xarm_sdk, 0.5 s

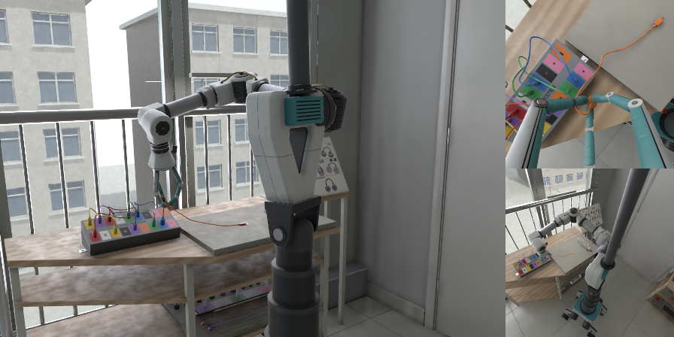R 532 12 153, 21 -22 -95, -96 12 -24, 7, tips 0 -9 198, 10 5 200, -8 4 199. Base. Camera -628 870 533, 65 -74 -18, -75 -66 -1
arm.set_servo_cartesian([532.1, 12.1, 152.7, -165.6, -10.8, -99.7])
arm.set_gripper_position(33)
arm.move_thumb(0.0, -8.8, 198.3)
arm.move_index(10.1, 4.5, 199.6)
arm.move_middle(-8.2, 4.5, 199.1)
base.move(0.0, 0.0, 0.0)

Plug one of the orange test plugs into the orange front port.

arm.set_servo_cartesian([573.6, 42.8, 151.1, -159.5, 11.2, -98.8])
arm.set_gripper_position(0)
arm.move_thumb(0.0, -1.6, 196.0)
arm.move_index(-3.0, -1.5, 194.4)
arm.move_middle(3.9, -1.6, 194.0)
base.move(0.1, 0.0, 0.0)
